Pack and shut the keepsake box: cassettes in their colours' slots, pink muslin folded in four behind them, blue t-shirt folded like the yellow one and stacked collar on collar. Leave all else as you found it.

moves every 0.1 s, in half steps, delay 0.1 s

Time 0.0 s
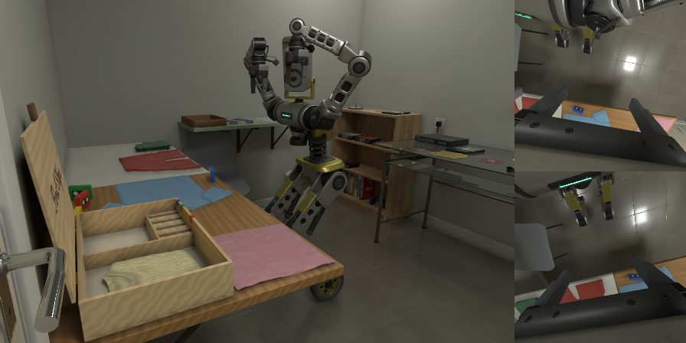C516 R501519658500600500542500409110e494481728 L539507609500600500542500409110e602487601

hold
B500500503
B500500509
B500500519
B500500529
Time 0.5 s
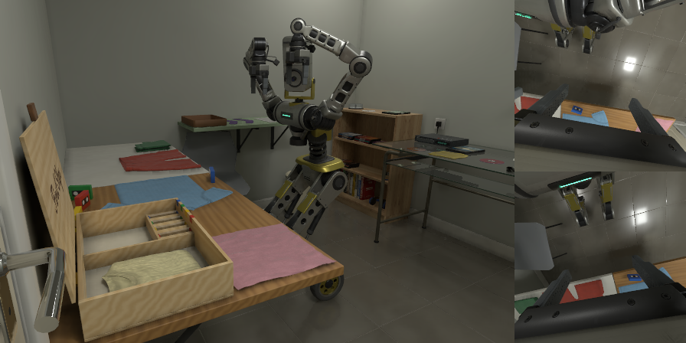C516 R502519656500600500545500411110e493481726 L542507609500600500545500411110e605487602

B500500537
B500500545
R501500498 L502500501 B500500553
B500500560
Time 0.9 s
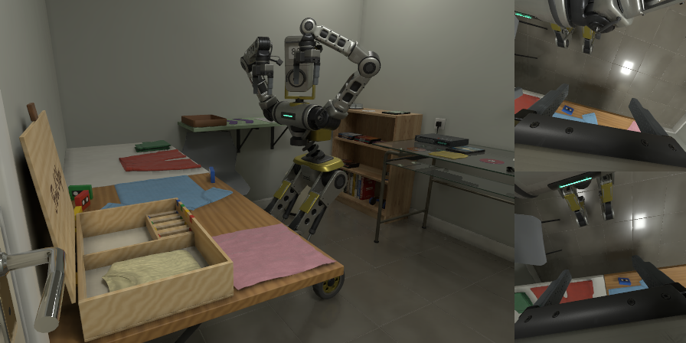C516 R508519648500600500557500418110e489481716 L553507607500600500557500418110e617487608

B500500566
B500500570
B500500574
B500500577
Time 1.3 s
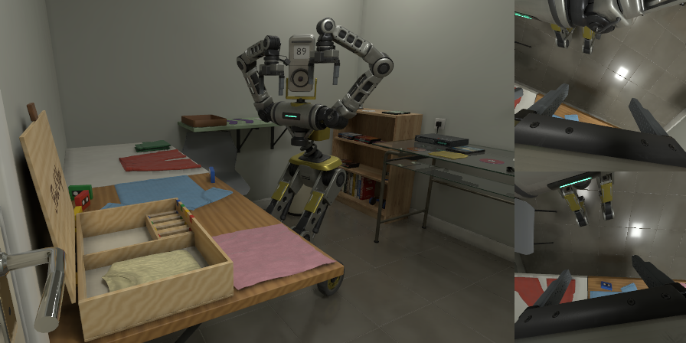C516 R518519637500600500573500432110e485481699 L572507607500600500573500432110e633487622

B500500579
B500500580
B500500579
L502500501 B500500577
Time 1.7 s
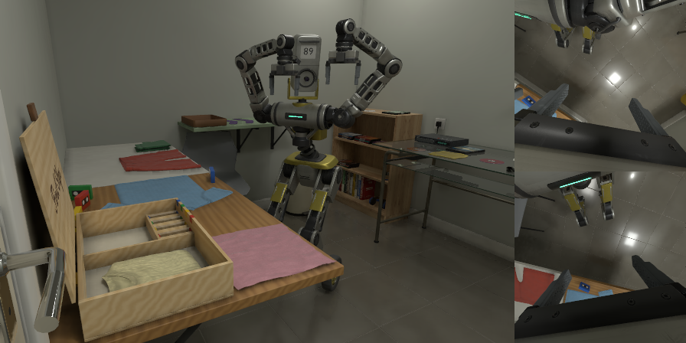C516 R535519627500600500589500454110e486481680 L595507613500600500589500454110e648487641

B500500574
L500500500 B500500570
B500500565
B500500559
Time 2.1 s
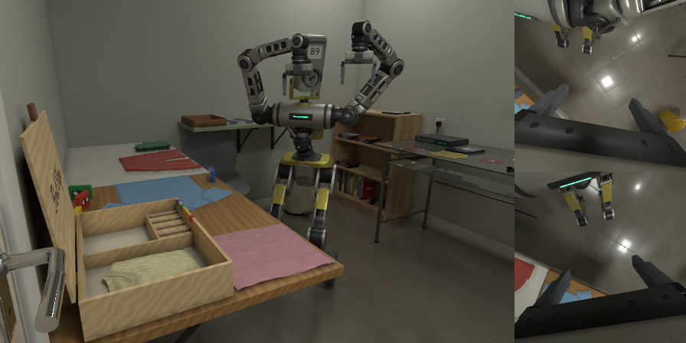C516 R549519623500600500597500474110e490481664 L611507621500600500597500474110e657487661

B500500552
B500500545
B500500537
B500500528
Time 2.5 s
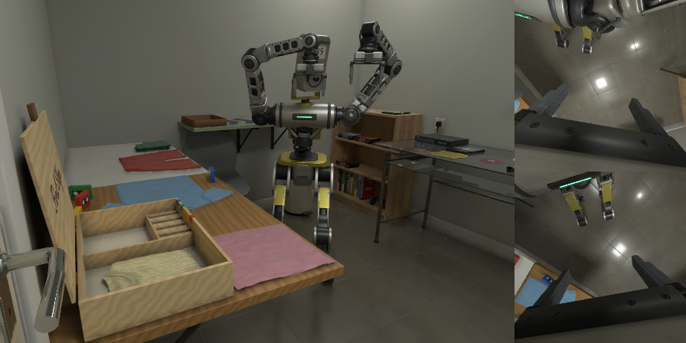C516 R558519622500600500599500487110e495481654 L620507628500600500599500487110e661487675

L499500497 B500500518
B500500509
R497500501
hold
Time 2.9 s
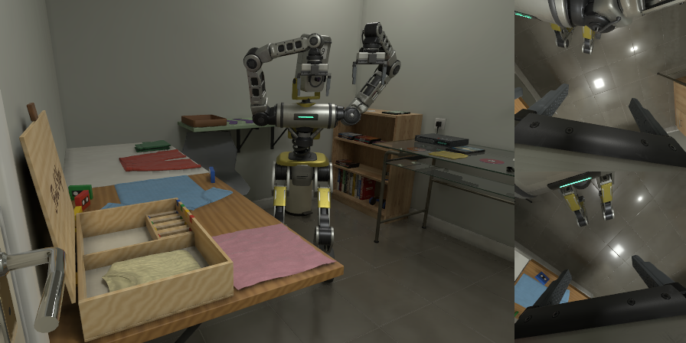C516 R560519622500600500599500490110e496481651 L621507629500600500599500490110e661487678

R500500500
hold
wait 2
R496500499500504500500
R490500497500506500500
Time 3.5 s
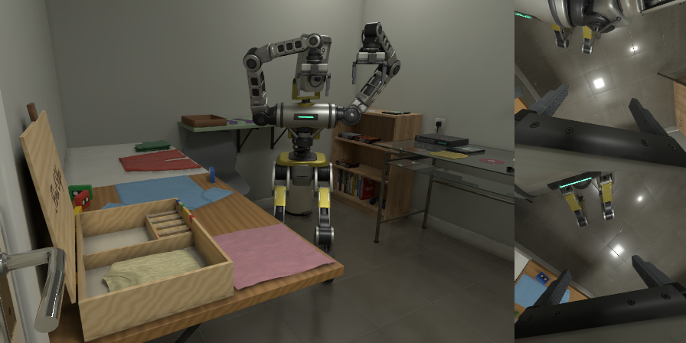C516 R559519622500600500599500488110e496481652 L621507629500600500599500489110e661487678

R485500495500510500500
R479500493500514500496
R475500492500516500500
R471502491500518500500
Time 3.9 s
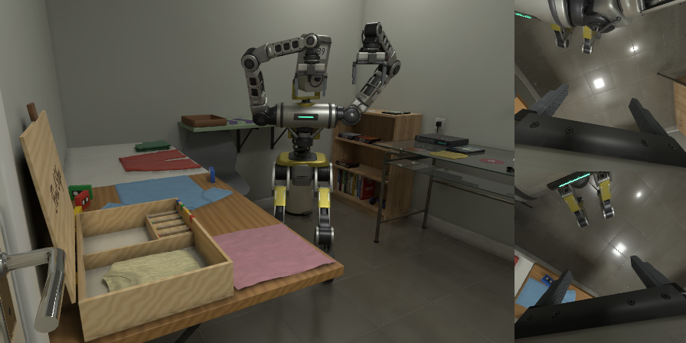C516 R555519620500600500598500479106e493481652 L621507629500600500599500489110e661487678

R468502488500522500500
R465502486500526500495
R462504488500528500500e478498516
R460504487500528500497
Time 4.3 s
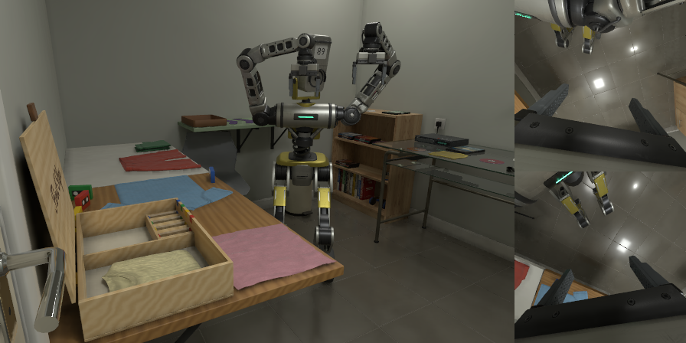C516 R547520617500600500592500460101e488481654 L621507629500600500599500489110e661487678

R460504487500526500500
R461506485500526500500
R463504486500528500500
R462506488499528502495
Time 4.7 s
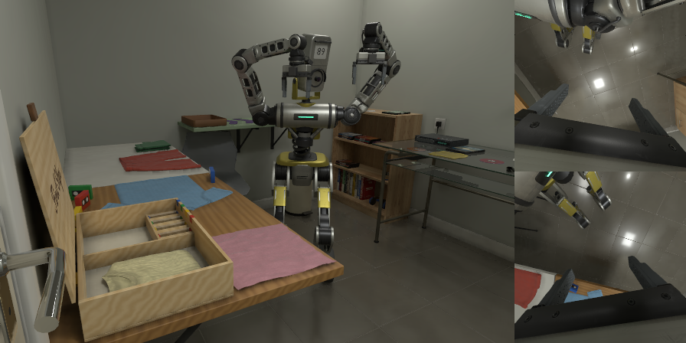C516 R539521614501600500581499442098e482482656 L621507629500600500599500489110e661487678

R460506487499528502500e483500513
R460506487500528500497
R462508488500526500500e476510503
R462510488500526500500e472516495
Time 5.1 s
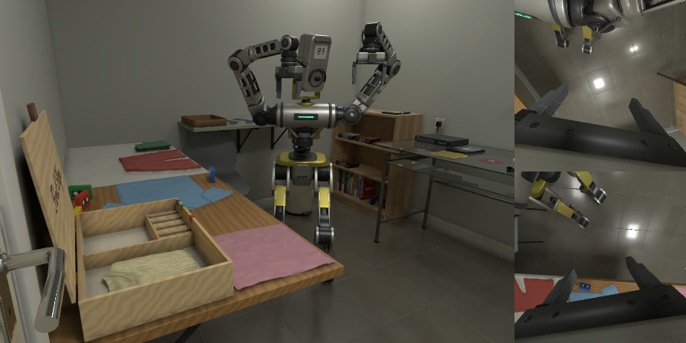C516 R530522612500600499567500426090e477483658 L621507629500600500599500489110e661487678

R462510488500528500500e475514498
R462508488500528500495e480508504
R464508488500528500500
R464510488500528500497
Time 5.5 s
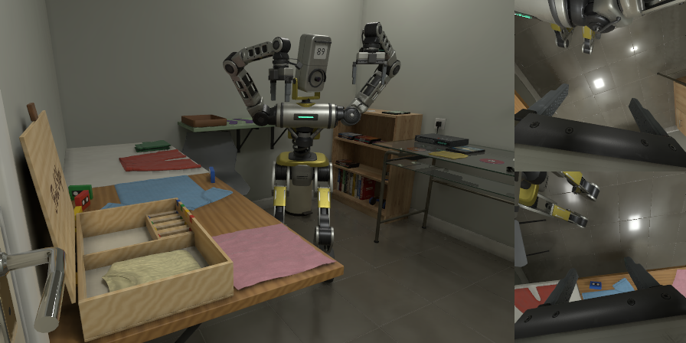C516 R522524609500600500550500413085e472485659 L621507629500600500599500489110e661487678

R462512488500526500500e479514499
R462512488500526500500e475518494
R464512488500528500500
R464512488499528502495
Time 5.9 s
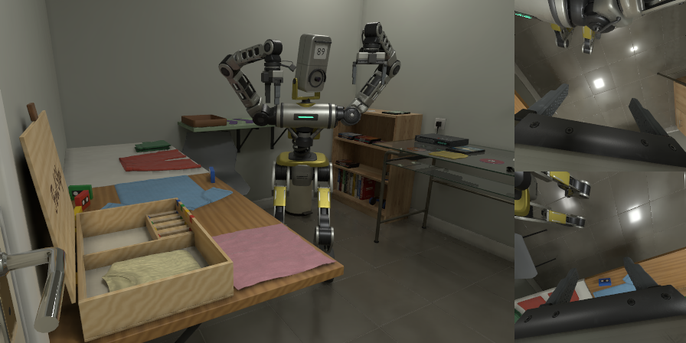C516 R512527606500600500528500404077e467488659 L621507629500600500599500489110e661487678

R464512488499526502500e481514500
R464512488500528500500e477520494
R462514488500528500500
R462512488500528500495
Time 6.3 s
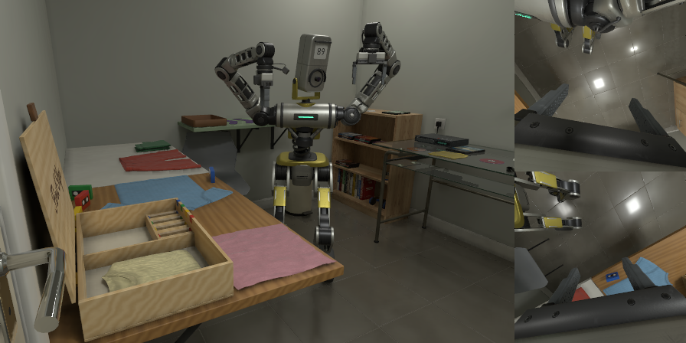C516 R505530603500600500509500400077e462492659 L621507629500600500599500489110e661487678

R464512488500526500500
R466514489500526500497
R466516489500528500500e484516499
R464516488500528500500
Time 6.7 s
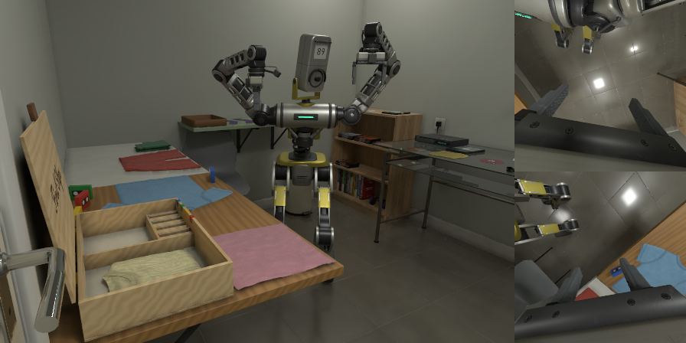C516 R496533601500600500485500401069e459495660 L621507629500600500599500489110e661487678

R464516488500528500500e482518498
R463518490500528500497e478522495
R465522491500526500500
R466524489500526500500
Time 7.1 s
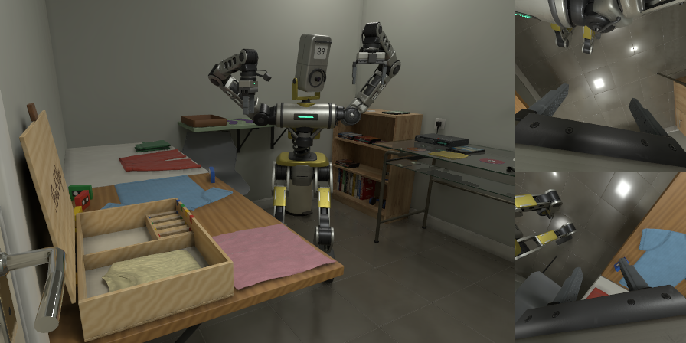C516 R489537598501600500467500405066e454499660 L621507629500600500599500489110e661487678

R466526489499528502500
R465530491500528500496
R465532491500528500500e481522500
R466534489500528500500
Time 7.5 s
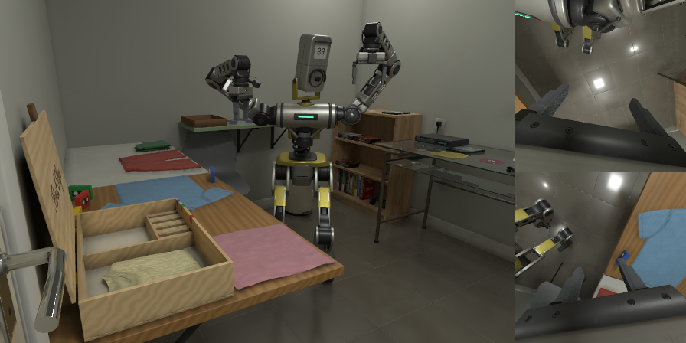C516 R480545596500600500445500416062e451503660 L621507629500600500599500489110e661487678

R466536489500526500500e482526498
R465538491500526500496e480530498
R465538491500528500500e482528498
R467540491499528502500
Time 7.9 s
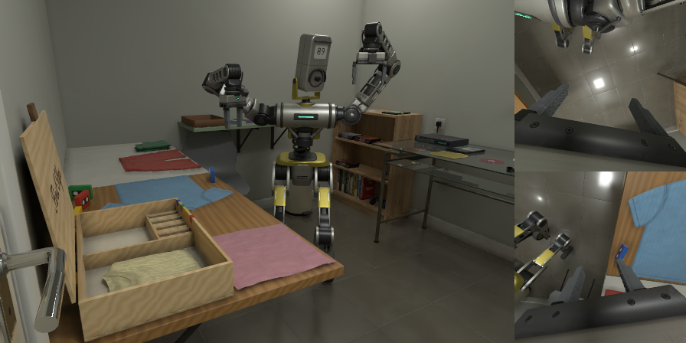C516 R474552594501600500431500428058e447509660 L621507629500600500599500489110e661487678

R468542489499528502500e484530499
R466544489500528500497e484532499
R465546491500526500500e487524500
R467546491500526500500e485528501
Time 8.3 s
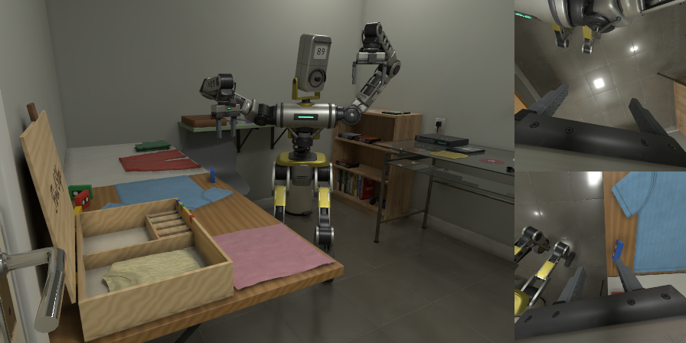C516 R465563592500600500416500446055e443515660 L621507629500600500599500489110e661487678

R469546492500526500500e485532499
R467546491500526500496e485534499
R471540493500524500500e490528499
R475536494499522502500
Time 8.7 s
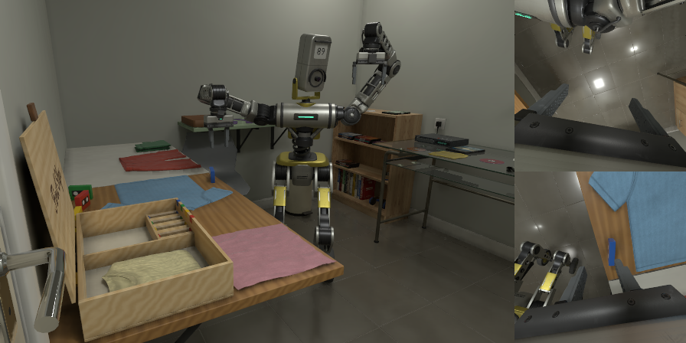C516 R459573590500600500407500463051e441522659 L621507629500600500599500489110e661487678

R480530496499518502500
R483524494500514500500
R487520496500510500500
R490514497500508500500
